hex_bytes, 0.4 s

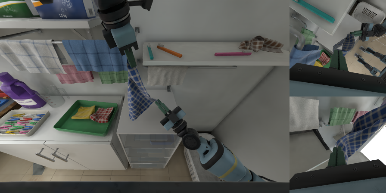R 65 340 320, -65 -37 67, -75 45 -48, 2. L -43 142 323, 17 94 29, 35 21 -91, 2. Base. Head 0 43. Camera 1399, 0 68 73, 100 0 0

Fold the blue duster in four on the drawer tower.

7F66FE7D676A8665C6FFF72E7E186A7BE9FB784FED800800800800800
